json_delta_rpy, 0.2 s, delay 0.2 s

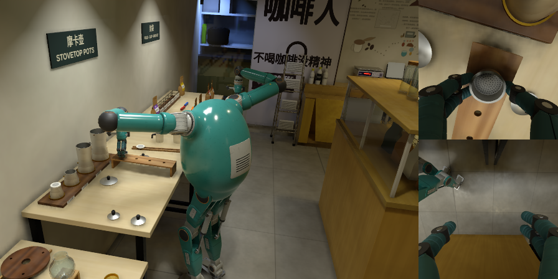R 196 -491 1107, -1 -1 -100, 58 -82 0, 100, tips 0 -60 145, 12 58 146, -12 58 147. L 371 331 938, -1 2 -100, 69 -73 -2, 43, tips 0 31 146, 12 -29 147, -12 -29 147. Base. Camera -1048 1248 1734, 60 -70 -39, -75 -66 5

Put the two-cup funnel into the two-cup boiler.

{"left": {"position": {"x": -0.2, "y": 1.1, "z": 15.0}, "grip": 0.21, "index": {"index_x": 0.0, "index_y": 1.1, "index_z": -0.1}, "middle": {"middle_x": 0.0, "middle_y": 1.0, "middle_z": -0.5}}}
